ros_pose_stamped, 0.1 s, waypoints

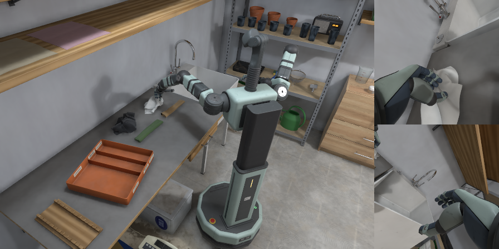R 463 -238 1066, 55 17 -82, 78 25 57, 66, tips 13 0 104, 18 79 105, 4 79 105, -10 79 102. L 687 374 910, 6 4 -100, -100 -5 -6, 22, tips 12 -22 104, 19 -57 106, 3 -56 105, -10 -57 102. Base. Camera -1020 781 2039, 73 -28 -62, -33 -94 3
right_pose: {position: {x: 0.4629, y: -0.2379, z: 1.0657}, orientation: {x: 0.564, y: 0.769, z: 0.242, w: 0.178}}
right_gripper: {position: 0.0660}
right_thumb: {thumb_x: 0.0127, thumb_y: 0.0000, thumb_z: 0.1044}
right_index: {index_x: 0.0177, index_y: 0.0786, index_z: 0.1052}
right_middle: {middle_x: 0.0038, middle_y: 0.0786, middle_z: 0.1050}
right_ring: {ring_x: -0.0104, ring_y: 0.0792, ring_z: 0.1019}
left_pose: {position: {x: 0.6871, y: 0.3735, z: 0.9096}, orientation: {x: -0.726, y: 0.687, z: -0.007, w: 0.033}}
left_gripper: {position: 0.0223}
left_thumb: {thumb_x: 0.0118, thumb_y: -0.0217, thumb_z: 0.1043}
left_index: {index_x: 0.0185, index_y: -0.0567, index_z: 0.1061}
left_middle: {middle_x: 0.0030, middle_y: -0.0565, middle_z: 0.1055}
left_ring: {ring_x: -0.0105, ring_y: -0.0570, ring_z: 0.1020}
base: {forward: 0.0000, left: 0.0000, turn_left: 0.000}

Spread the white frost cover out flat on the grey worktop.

right_pose: {position: {x: 0.4630, y: -0.2380, z: 1.0656}, orientation: {x: 0.564, y: 0.769, z: 0.242, w: 0.178}}
right_thumb: {thumb_x: 0.0128, thumb_y: -0.0003, thumb_z: 0.1037}
right_index: {index_x: 0.0177, index_y: 0.0781, index_z: 0.1056}
right_middle: {middle_x: 0.0038, middle_y: 0.0784, middle_z: 0.1050}
right_ring: {ring_x: -0.0105, ring_y: 0.0797, ring_z: 0.1020}
left_pose: {position: {x: 0.6888, y: 0.3739, z: 0.9055}, orientation: {x: -0.734, y: 0.679, z: 0.000, w: 0.024}}
left_gripper: {position: 0.0227}
left_thumb: {thumb_x: 0.0120, thumb_y: -0.0210, thumb_z: 0.1044}
left_index: {index_x: 0.0180, index_y: -0.0574, index_z: 0.1062}
left_middle: {middle_x: 0.0030, middle_y: -0.0567, middle_z: 0.1054}
left_ring: {ring_x: -0.0105, ring_y: -0.0574, ring_z: 0.1020}
base: {forward: 0.0001, left: -0.0001, turn_left: 0.000}
